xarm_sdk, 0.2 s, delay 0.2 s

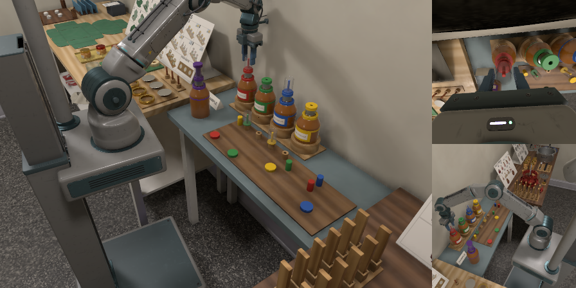R 664 229 230, 1 0 -100, 14 -99 0, 42. Base. Camera -25 -903 816, 34 72 -61, 90 -44 -2
arm.set_servo_cartesian([663.7, 229.1, 229.9, 179.9, -0.6, 7.8])
arm.set_gripper_position(321)
base.move(0.0, 0.0, 0.0)

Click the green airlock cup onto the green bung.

arm.set_servo_cartesian([663.4, 228.6, 237.9, 180.0, -0.5, 7.8])
arm.set_gripper_position(355)
base.move(0.1, 0.0, 0.0)
